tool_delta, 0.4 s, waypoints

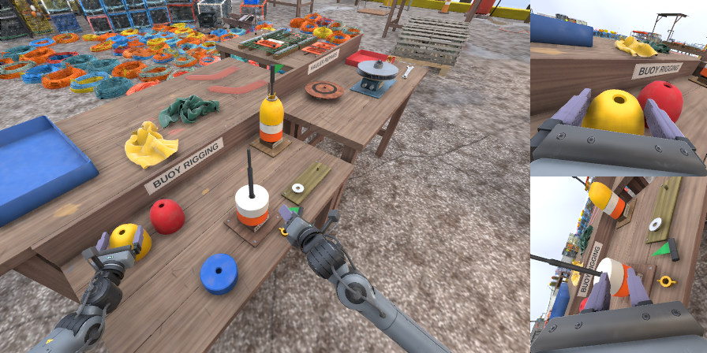R 70 585 411, -33 37 87, 71 70 -3, 32. L -462 671 388, -23 17 96, 97 0 24, 94. Base. Head -16 46. Camera 1446, 0 72 70, 100 0 0

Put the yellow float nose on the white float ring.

R500500500 L498500501500499500460 E500500
